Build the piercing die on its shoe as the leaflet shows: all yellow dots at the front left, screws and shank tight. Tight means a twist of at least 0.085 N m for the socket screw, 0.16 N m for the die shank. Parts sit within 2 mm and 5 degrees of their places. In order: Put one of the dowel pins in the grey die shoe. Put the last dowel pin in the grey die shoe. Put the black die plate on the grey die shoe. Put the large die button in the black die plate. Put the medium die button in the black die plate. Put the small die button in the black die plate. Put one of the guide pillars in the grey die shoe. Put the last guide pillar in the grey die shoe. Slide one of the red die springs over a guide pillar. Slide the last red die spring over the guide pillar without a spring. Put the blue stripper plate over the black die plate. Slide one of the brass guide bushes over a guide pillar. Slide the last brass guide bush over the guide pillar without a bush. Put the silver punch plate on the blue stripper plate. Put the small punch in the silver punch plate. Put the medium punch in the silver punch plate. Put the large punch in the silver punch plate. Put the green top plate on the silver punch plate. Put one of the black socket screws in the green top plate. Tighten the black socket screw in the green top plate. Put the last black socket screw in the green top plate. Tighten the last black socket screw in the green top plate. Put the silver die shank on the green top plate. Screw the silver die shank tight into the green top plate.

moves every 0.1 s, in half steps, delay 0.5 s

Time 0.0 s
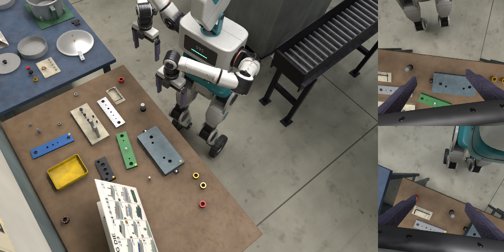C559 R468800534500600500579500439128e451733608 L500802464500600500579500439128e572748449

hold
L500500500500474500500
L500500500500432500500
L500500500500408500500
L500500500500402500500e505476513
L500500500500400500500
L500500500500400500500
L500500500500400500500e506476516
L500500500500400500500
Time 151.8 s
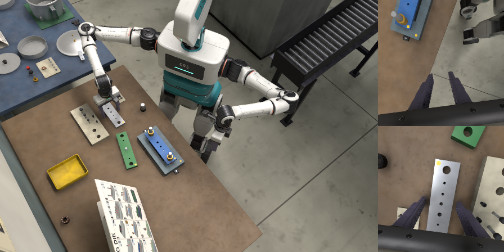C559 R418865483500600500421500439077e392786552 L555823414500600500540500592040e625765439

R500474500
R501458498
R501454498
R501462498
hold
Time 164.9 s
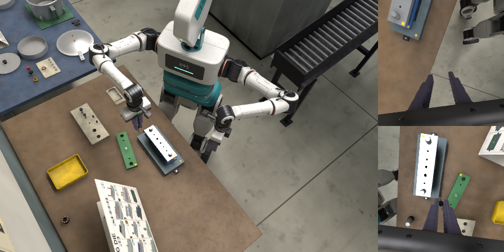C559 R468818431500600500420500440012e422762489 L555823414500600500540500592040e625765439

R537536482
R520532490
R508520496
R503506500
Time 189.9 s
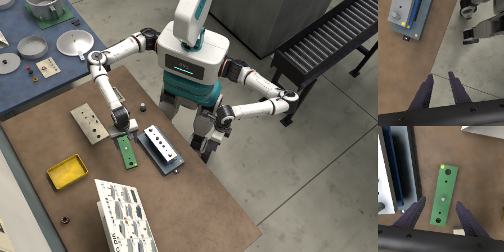C559 R446850425500600500408500460080e414775492 L555823414500600500540500592040e625765439

hold
R501516498
R503534500
R502538501
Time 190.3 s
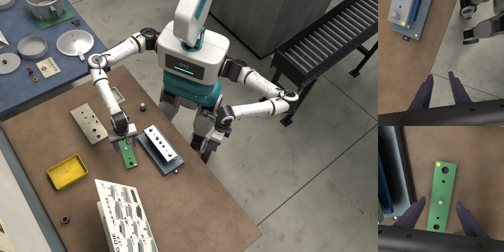C559 R445857425500600500407500463080e413779492 L555823414500600500540500592040e625765439

R499530502
R500516500
R500506500
hold
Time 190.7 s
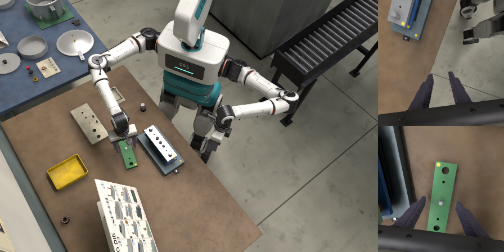C559 R445861425500600500407500463080e414781492 L555823414500600500540500592040e625765439

R500500500498500499464
hold
R500500500500500500500
hold
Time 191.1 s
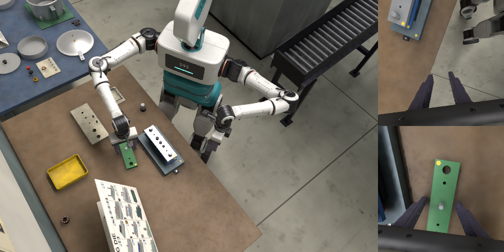C559 R445865425500600500407500463080e414783492 L555823414500600500540500592040e625765439

hold
hold
R500498500
R500488500
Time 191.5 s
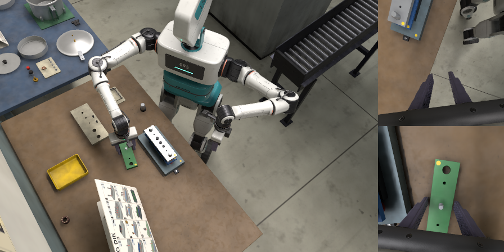C559 R445865425500600500407500463056e413783492 L555823414500600500540500592040e625765439

R500474500
R501460498
R501458498
R500468500
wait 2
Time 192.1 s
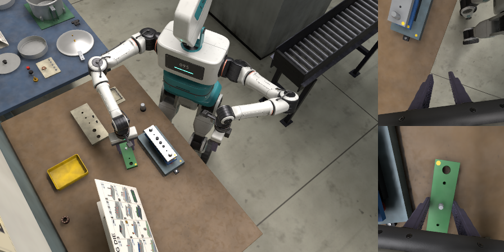C559 R445863425500600500407500463056e413782492 L555823414500600500540500592040e625765439

hold
R508472499500496500500
R518446498500494500500
R533422499498492499500
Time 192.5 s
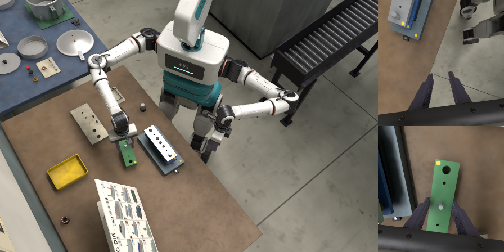C559 R445858425500600500407500463056e413779492 L555823414500600500540500592040e625765439

R546414501500488500500
R560414501500488500500
R573426501500488500500
R583436501500488500500e542462476
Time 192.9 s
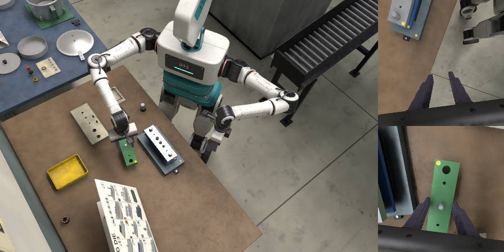C559 R447852425500600500408500461056e414777492 L555823414500600500540500592040e625765439

R589444500500488500500e549462473
R593450500498488499500
R593460500498488499500
R580488501500488500500
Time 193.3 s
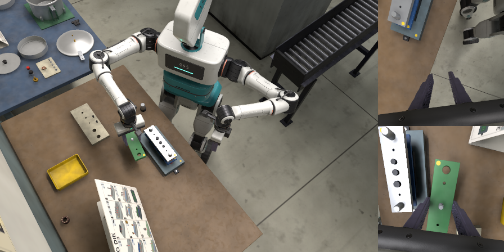C559 R457837425500600500411500455056e417771490 L555823414500600500540500592040e625765439

R563512498500490500500
R537528500498494499500
R517528500498496499500
R506516502
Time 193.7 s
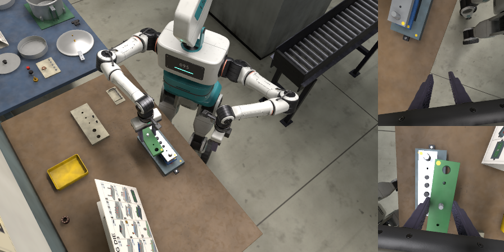C559 R479826425500600499416500445056e430763483 L555823414500600500540500592040e625765439

hold
R500496500
hold
hold
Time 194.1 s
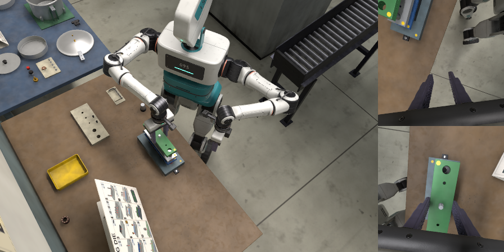C559 R488830425500600499419500441056e435764479 L555823414500600500540500592040e625765439

R500502500
R500510500
R500514500
R500512500
R500514503
R500516503
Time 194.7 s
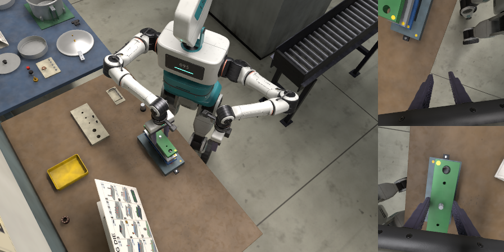C559 R489832425501600499420500441056e435765479 L555823414500600500540500592040e625765439

R500518500
R500516500
R500508500
hold
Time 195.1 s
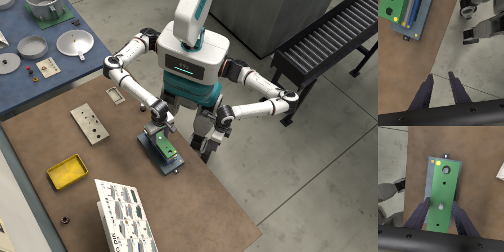C559 R489835425501600499420500441056e435767479 L555823414500600500540500592040e625765439

hold
R500500500500500500514
R500500500500500500511
hold
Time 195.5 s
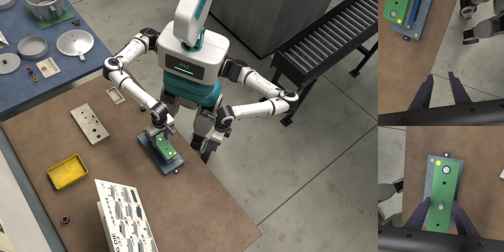C559 R489840425501600499420500441056e435769478 L555823414500600500540500592040e625765439

hold
hold
hold
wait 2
R502480501 L507484510
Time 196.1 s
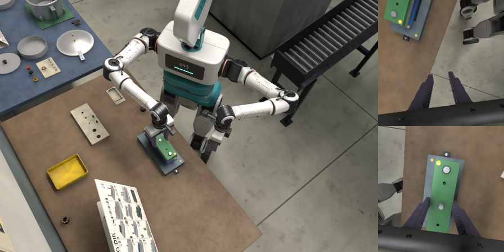C559 R489840425500600499420500441067e435770478 L555823414500600500540500592040e625765439

R498458503 L520472524
R484434508 L536482543
R461426516 L547500558
R433450531 L544514556
R411484542 L532522541
R400508544 L515516520
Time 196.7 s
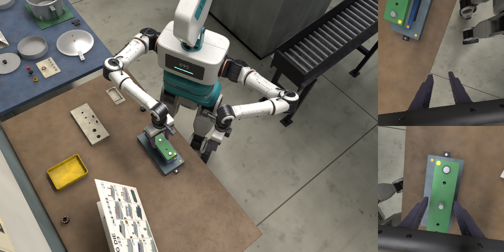C559 R489839425501600499420500441067e435769478 L555822415500600500540500592040e626765439

R400518544 L505506506
R401522545e432514567
R401524545e440512570
R401524545
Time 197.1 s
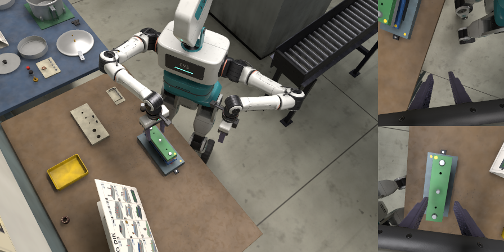C559 R478825430500600499420500441067e424763487 L565822427499600499540501592040e637770447

R401524545502500501460
R400524547502498501460
R400524547502500501460
R401524545502500501500
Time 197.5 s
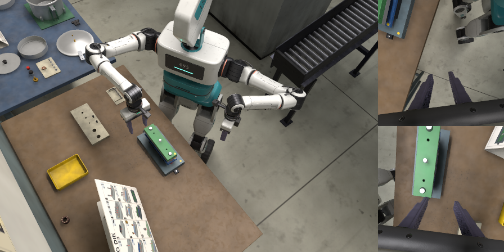C559 R456829440501600499420500441067e408766502 L566823428500600500540500592040e637771448

R403526543
R405534543502500501480e481520565
R409542541e486516557
R425550532
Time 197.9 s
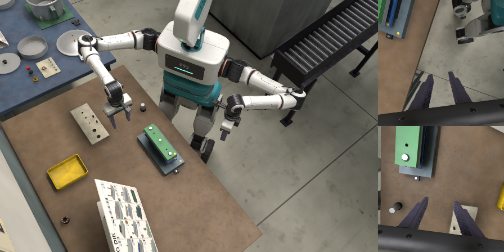C559 R435834450501600499420500440067e398772519 L566823428500600500540500592040e637771448

R446554523
R468548514
R483536507
R492520504
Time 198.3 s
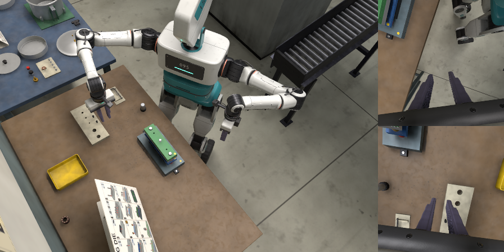C559 R414841459501600500420500440027e393776533 L566823428500600500540500592040e637771448

hold
R500500500
hold
R500502500
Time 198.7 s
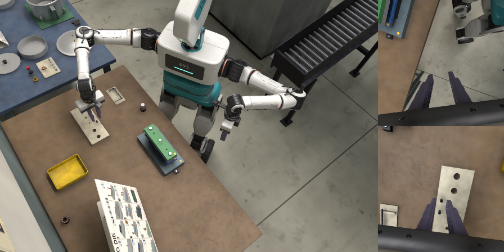C559 R403852463501600500420501440026e392780538 L566823428500600500540500592040e637771448

R503514500
R503524500
R502526501
R500522500
R500514500
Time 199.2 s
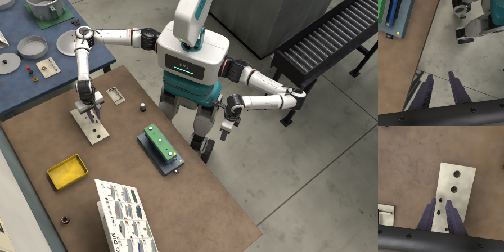C559 R402853464500600500420500440026e392781538 L566823428500600500540500592040e637771448

hold
hold
R500500500500500500474
hold
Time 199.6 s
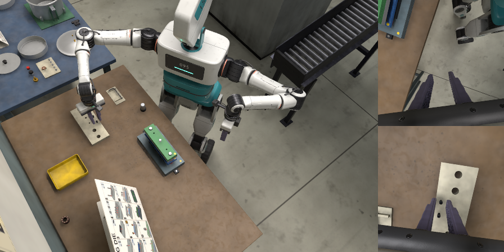C559 R403857464500600500420500440026e392782538 L566823428500600500540500592040e637771448

hold
hold
hold
hold
R500496500
